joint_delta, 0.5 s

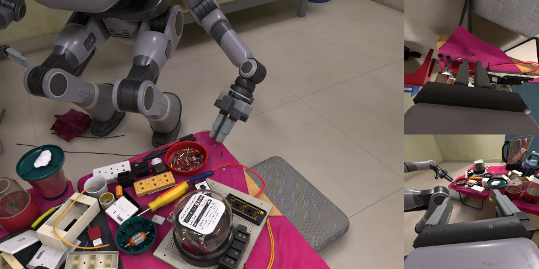R joints -17 25 -4 118 -85 64 -78, 315 -112 505, 22 95 -22, 98 -22 3, 94. L joints -32 13 44 90 77 -68 -88, 224 461 311, 60 -33 -73, 49 87 0, 17. Torso joints 22. Camera 886 663 948, -69 -26 -67, -31 95 -5

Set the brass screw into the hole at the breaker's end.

L510502494477501505488500
